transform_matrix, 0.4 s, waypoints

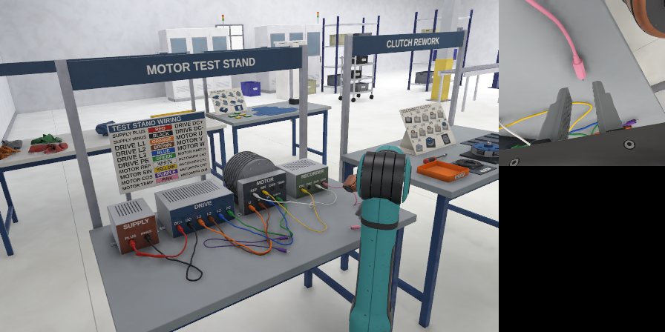R 418 -341 61, 21 48 -85, -91 41 0, 26. Base. Camera -438 643 735, 82 -46 -33, -51 -86 -5
matrix: -0.349 -0.913 0.210 0.418 -0.778 0.407 0.478 -0.341 -0.522 0.004 -0.853 0.061; gripper: 0.026
base: 0.000 0.000 0.000

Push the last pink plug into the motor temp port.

matrix: -0.345 -0.911 0.225 0.422 -0.755 0.412 0.510 -0.329 -0.558 0.006 -0.830 0.016
